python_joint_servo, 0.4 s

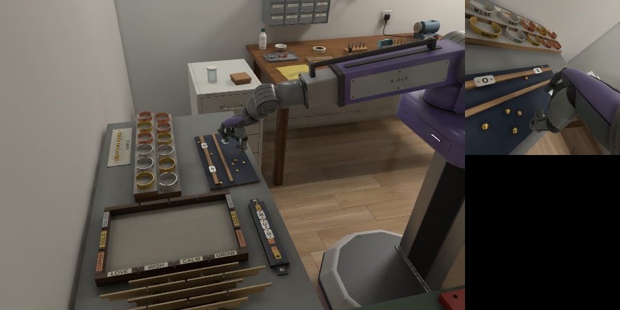R joints 4 80 66 -33 -57 61, 671 -119 41, 2 -1 -100, 62 -79 2, 18, tips 17 22 104, 17 74 105, 6 36 87, -9 31 78, -19 33 70. Torso joints 683. Base. Camera 808 822 652, -12 -82 -56, -99 15 -1
arm.servo_j([0.072, 1.397, 0.066, -0.573, -0.991, 1.057])
arm.gripper.move(0.018)
arm.move_thumb(0.017, 0.022, 0.104)
arm.move_index(0.017, 0.074, 0.105)
arm.move_middle(0.006, 0.036, 0.087)
arm.move_ring(-0.009, 0.031, 0.078)
arm.move_little(-0.019, 0.033, 0.070)
torso.move(0.683)
base.move(0.000, 0.000, 0.000)

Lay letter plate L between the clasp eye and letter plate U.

arm.servo_j([0.158, 1.376, 0.109, -0.657, -1.088, 1.270])
arm.move_middle(0.006, 0.036, 0.086)
arm.move_little(-0.018, 0.033, 0.070)
